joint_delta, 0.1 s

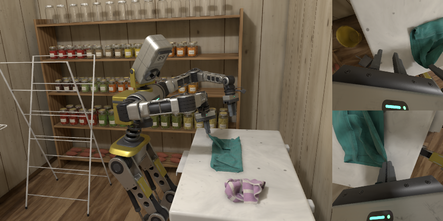R joints 99 -4 -98 91 -91 80 -20, 378 112 918, 18 3 -98, -88 -44 -17, 2. L joints 110 62 -107 96 -79 77 12, 490 304 970, 18 -15 -97, -36 -93 8, 30. Torso joints 368. Base. Camera 724 -1401 1535, -35 89 -30, 93 36 -4

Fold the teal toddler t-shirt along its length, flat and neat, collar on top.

R503493503491506508527500 L500500500499500500500500 B500500500
